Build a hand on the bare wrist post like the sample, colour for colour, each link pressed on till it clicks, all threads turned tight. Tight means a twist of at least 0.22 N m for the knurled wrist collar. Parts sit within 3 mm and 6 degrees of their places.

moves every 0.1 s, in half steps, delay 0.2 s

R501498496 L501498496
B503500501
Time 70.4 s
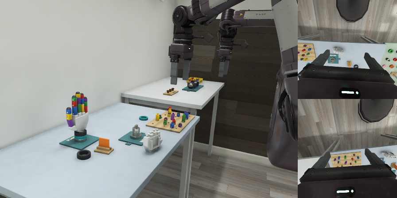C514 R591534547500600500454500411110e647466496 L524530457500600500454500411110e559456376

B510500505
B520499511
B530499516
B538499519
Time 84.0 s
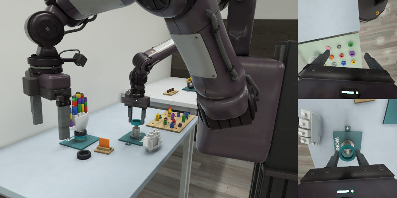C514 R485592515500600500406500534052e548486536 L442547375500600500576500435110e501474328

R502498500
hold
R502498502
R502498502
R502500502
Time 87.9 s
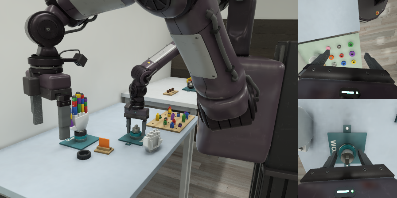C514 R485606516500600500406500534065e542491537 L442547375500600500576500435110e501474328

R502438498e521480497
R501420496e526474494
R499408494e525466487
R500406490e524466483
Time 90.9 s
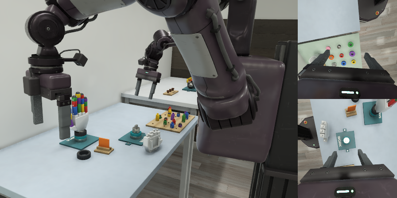C514 R491562525479595477412492547065e581488541 L442547375500600500576500435110e501474328

R499502479476498515500e525560518
R494502472476498517500e521564515
R488502464474496517500e513566515
R483502459474496515500e498572516
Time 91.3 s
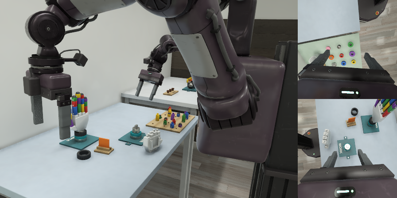C514 R491562521468586461413489548065e589501545 L442547375500600500576500435110e501474328

R478504454475496513500e488576516
R473504447473494510500e476574515
R471502440473492508500e462570514
R468502433476488505500e450568511
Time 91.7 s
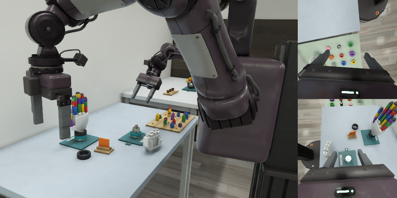C514 R486563512461573443412490547065e590517548 L442547375500600500576500435110e501474328

R467500427481486504500e438562511
R463494418483482504500e429554504
R469498413485480501500e423536503
R473496412492478500500e416526499
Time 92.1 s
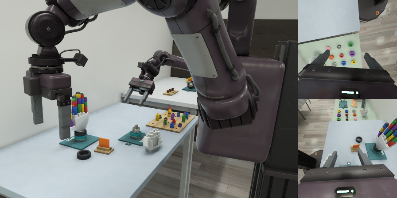C514 R479563497465561428408494539065e581531550 L442547375500600500576500435110e501474328

R477494411496478499500e413514496
R484496410500476498500e414504491
R487498413504476499500e412490488
R492502418509476498500e413478484
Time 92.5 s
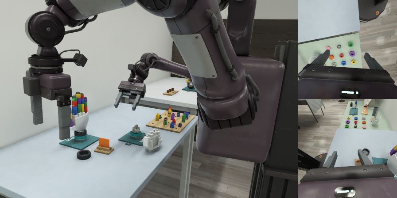C514 R473563478479556420403497523065e563537550 L442547375500600500576500435110e501474328

R496504425515476497500e415466478
R501506434519476498500e417454477
R504510446523478499500e429446471
R504514456525482499500e437442469
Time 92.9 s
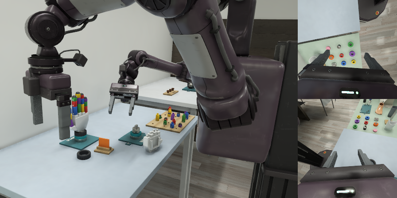C514 R471564460495563423400498504065e545532547 L442547375500600500576500435110e501474328

R503516468527484500500e442440464
R502518480529486500500e449438462
R500518492531488501500e456434459
R499516504533490501500e464434459
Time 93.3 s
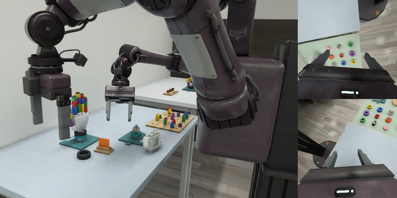C514 R471567452506577437401499490065e531520540 L442547375500600500576500435110e501474328

R497514514532492503500e471434456
R494510519532496503500e479436458
R490506524532498505500e483440457
R489504530530498505500e489444459
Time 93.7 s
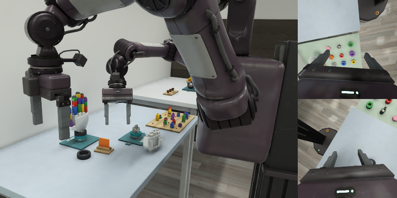C514 R470571453508590458402501483065e523505532 L442547375500600500576500435110e501474328

R490500535528500504500e493448459
R490498537525500506500e496454464
R490496537523502505500e497460467
R490492533521502505500e499464467
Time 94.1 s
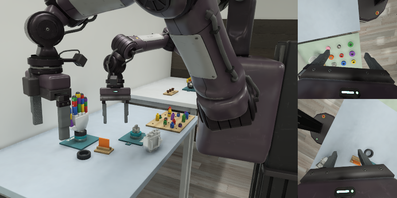C514 R467572459506598479402502482065e521492523 L442547375500600500576500435110e501474328

R491492529518502504500e500470471
R492490527516502504500e501476476
R495492523514502503500e501482480
R498494518510502502500e499488485
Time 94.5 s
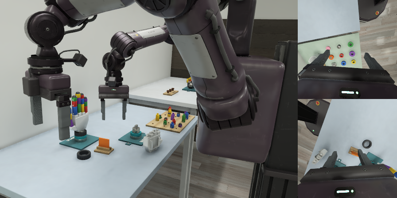C514 R464571466502600494401501484065e522484516 L442547375500600500576500435110e501474328

R499494512e500492492
R501498506502500502500
hold
hold
